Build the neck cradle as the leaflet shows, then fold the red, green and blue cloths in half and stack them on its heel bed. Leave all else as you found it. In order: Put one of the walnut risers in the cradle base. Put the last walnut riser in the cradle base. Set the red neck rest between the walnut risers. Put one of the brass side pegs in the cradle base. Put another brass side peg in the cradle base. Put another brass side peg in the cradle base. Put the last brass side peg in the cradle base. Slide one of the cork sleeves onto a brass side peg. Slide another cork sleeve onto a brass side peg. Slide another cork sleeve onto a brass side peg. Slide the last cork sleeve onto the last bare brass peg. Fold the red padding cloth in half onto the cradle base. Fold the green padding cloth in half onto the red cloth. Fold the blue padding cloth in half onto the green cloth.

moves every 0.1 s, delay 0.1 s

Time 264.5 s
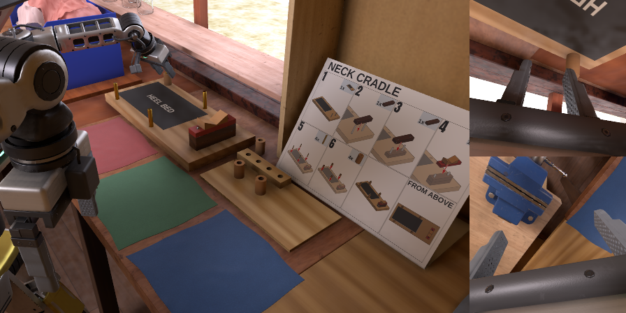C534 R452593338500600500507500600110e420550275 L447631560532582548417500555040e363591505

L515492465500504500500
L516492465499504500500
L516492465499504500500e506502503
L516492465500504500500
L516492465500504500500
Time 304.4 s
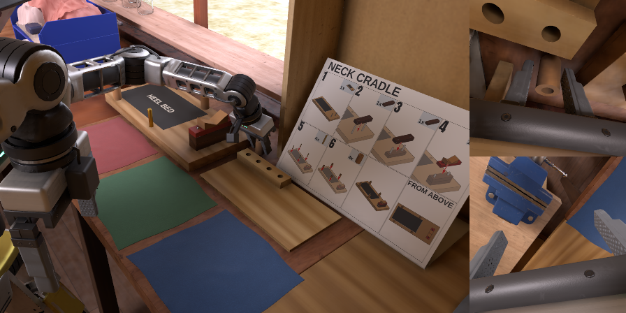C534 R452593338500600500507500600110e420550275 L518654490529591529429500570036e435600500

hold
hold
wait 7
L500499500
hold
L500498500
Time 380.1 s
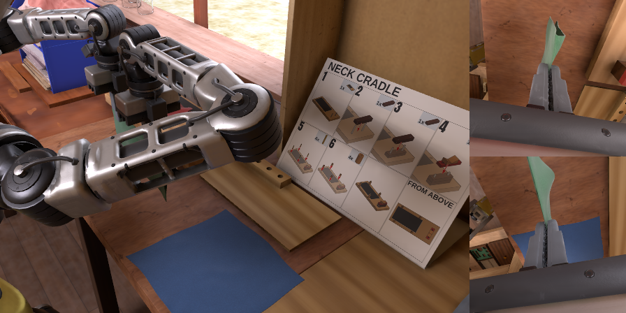C534 R458616430501600501580499560002e504568374 L435616462501600501580499560002e368574487

R489496520 L489496520502500498500
R490496520502499499500e491489519 L489496520
R490496520502499498500 L490496520502499499500
R490495519502500498500 L489495519502499498500
R490496519502500499500 L489495519502500498500
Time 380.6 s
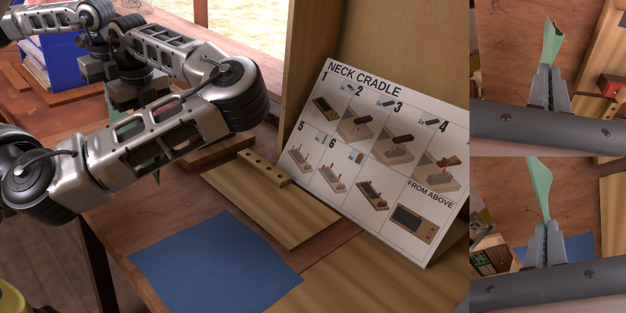C534 R453614441504600504579494560002e499563385 L429614472504600504580494560002e359574490

R490496520502500499500 L489496520502500499500
R490496520502499498500 L490496520502499499500
R489496520 L489496520502499499500
R489496519502500498500 L489496519502500498500
R490496519502500498500 L489496519502500498500
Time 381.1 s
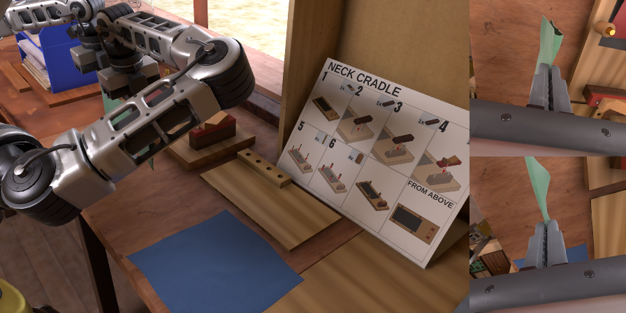C534 R448612451507600507579491561002e494560396 L423612483507599508579490561002e351574492

R490496520 L489496519
R490496520502499499500 L490496520502499499500
R490496520502499498500 L490496520502499498500
R490496519502500498500 L489496520502500498500
R489496519502500499500 L489496520502500498500
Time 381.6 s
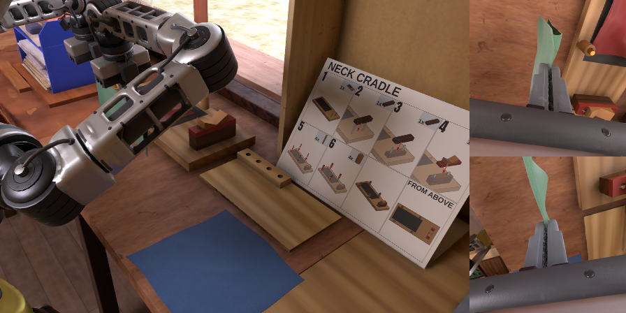C534 R442609463510599510578486561002e486557407 L417609494511599511578485561002e341574494

R490496520502500499500 L489496519
R490496520502500498500 L489496519502500499500
R490496520502499498500 L490495520502500499500
R490496519502499498500 L490495520502499498500
R490496519502500499500 L490496519502499498500
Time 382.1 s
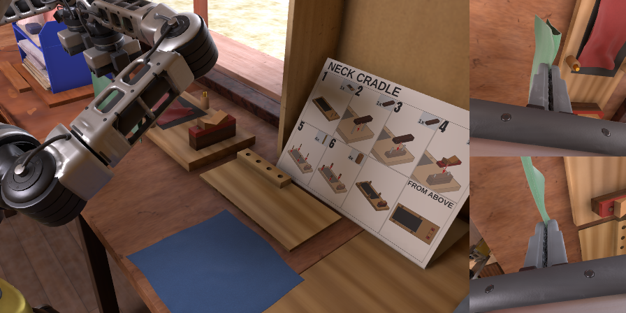C534 R436607474513598513577482561002e477556415 L412607505513598514577481560002e335575494

R491496520502500499500 L490496520502500498500
R492496521502499498500 L492496521502500499500
R495497522502499498500 L494497522502499499500
R497497522503500498500 L496498522502499498500
R500498523505500496500e485497507 L500498523504500496500
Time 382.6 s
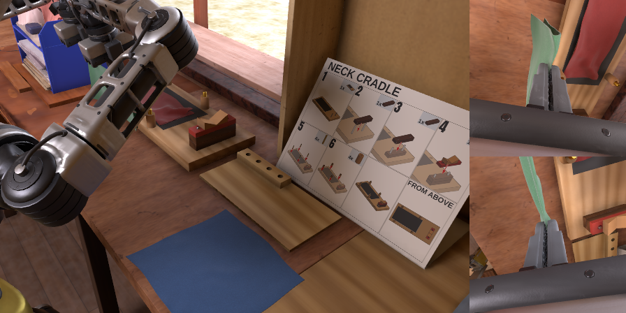C534 R432605484516597516576478561002e471556420 L408605515516597517576477560002e332575494

R503498524506499494500 L503497524507499494500
R506498524507499494500 L505498524508499494500
R507498523507499494500 L507499523507499494500
R509500522507499494500 L509499522507499494500
R510500522507499495500 L510499522507499494500
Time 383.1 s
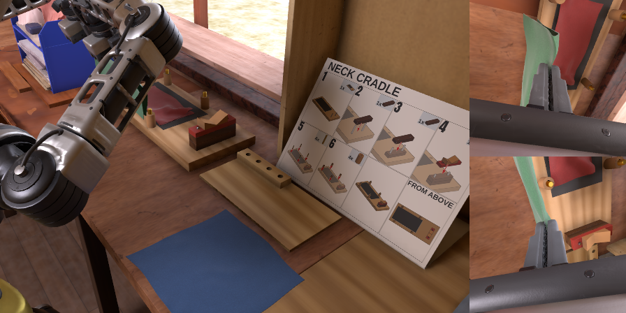C534 R434604497524593526573465559002e464556424 L409604527524593527573464558002e330577494

R511500522507499495500 L511500522507499495500
R512499522507499494500 L511500522507499495500
R511499522507499494500 L511500522507499494500
R511500521507499494500 L511499522507499494500
R511500521507499494500 L511500521507499494500
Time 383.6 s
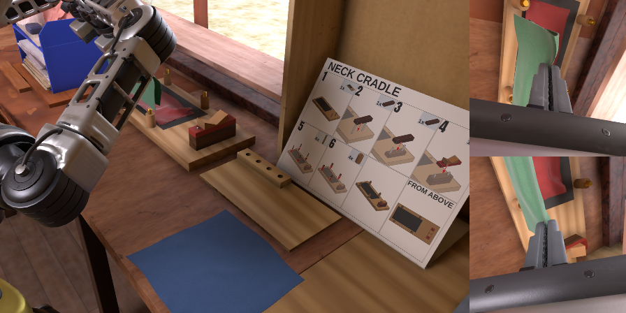C534 R440604508533586538567450555002e461557427 L415604539533586539567450554002e332579495

R512500521507499495500 L512500521507499494500
R512501521507499495500 L512501521507499494500
R513502520507499494500 L513501520507499494500
R513503519507499494500 L513503520507499495500
R513504519506499495500 L513503519507499495500
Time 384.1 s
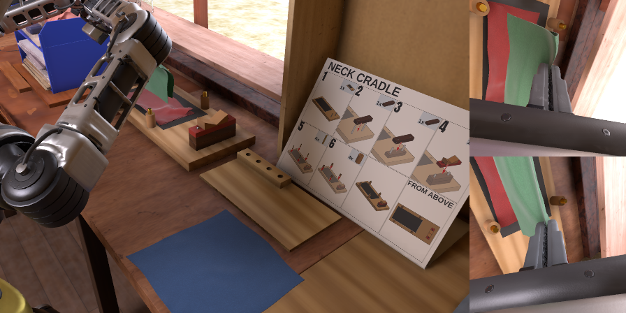C534 R447605520541577549561437549002e458560429 L422604550541577549560436548002e336582495

R515504518506499495500 L514505518506499495500
R515505517505499495500 L515506517505499495500
R516507515505499495500 L516506516505499495500e512503500
R516507514505499495500 L516507515505499495500
R516508514505500496500 L515507514505500495500
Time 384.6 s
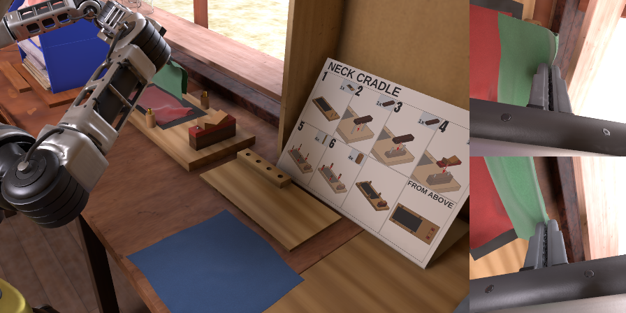C534 R455607529547568557553427543002e457565432 L430607560547567557553427542002e342585495

R516508514505500496500 L515509514504500496500
R514508513504499496500 L514507513504499496500
R513506511503499496500 L513506511504499496500
R510505508503499497500 L510505509504499497500
R507504506502500498500 L507504507502499498500
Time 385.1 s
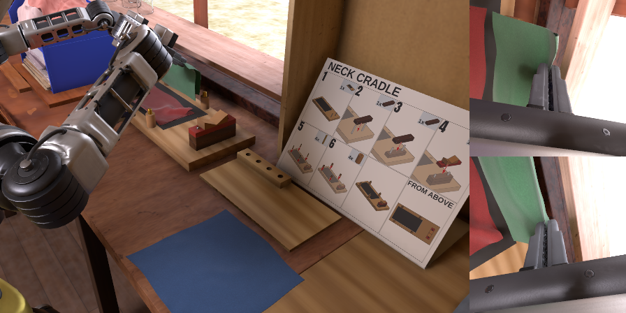C534 R463612537551559562546420537002e457571434 L439611567552558563546419536002e350589495

R505501503501500498500 L504502503501500499500
R501500501
hold
hold
hold
